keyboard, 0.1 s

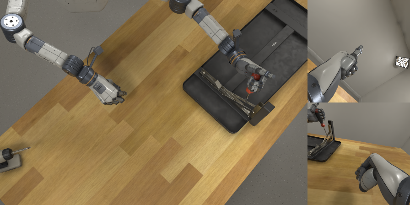R -150 1083 417, 48 86 15, 54 -16 -82, 0, tips 21 44 80, 17 48 124, 6 44 75, -10 40 66, -23 38 60. L 301 943 360, -24 -15 -96, -97 9 23, 0, tips 66 -95 80, 22 -36 65, 5 -33 66, -12 -32 66, -27 -37 69. Camera 1205, -3 94 33, 100 3 0

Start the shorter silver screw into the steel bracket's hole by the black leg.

L> a1
